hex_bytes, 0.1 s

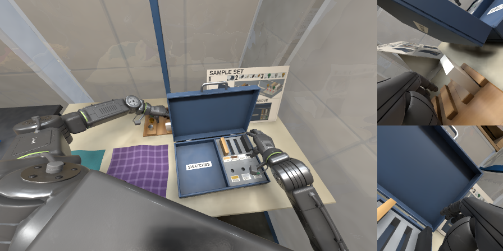R 262 476 253, 1 92 39, -1 -39 92, 81, tips 13 -10 103, 18 89 104, 3 90 105, -11 90 102, -24 88 86. L -129 558 454, 26 95 16, -96 28 -9, 62, tips 13 11 103, 12 -89 104, 5 -37 62, -8 -34 55, -18 -32 50. Base. Head 19 53. Camera 1413, 0 80 59, 100 0 0

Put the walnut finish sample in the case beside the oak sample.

8008008008008008000008008008008008008008008008008008008008008008008008837DF800800800343800800800800800800800800800800800800800800800800800800800800
